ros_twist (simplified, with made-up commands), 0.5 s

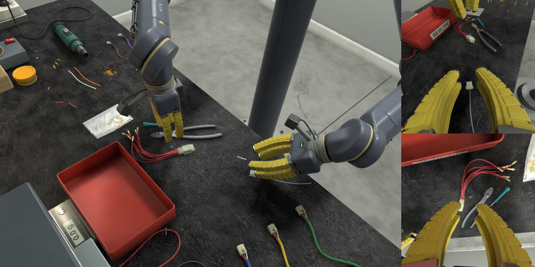R 770 -168 85, -7 9 -99, -69 -73 -1, 34. L 757 64 58, 8 -79 -60, -99 -10 0, 33. Camera 1269 90 720, -62 -21 -76, -37 93 4

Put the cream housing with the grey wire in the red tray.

right_twist: {linear: {x: -0.006, y: 0.141, z: -0.004}, angular: {x: 0.28, y: -0.21, z: 1.41}}
right_gripper: {position: 0.033}
left_twist: {linear: {x: -0.031, y: 0.060, z: 0.061}, angular: {x: 0.00, y: 0.00, z: 0.00}}
left_gripper: {position: 0.032}
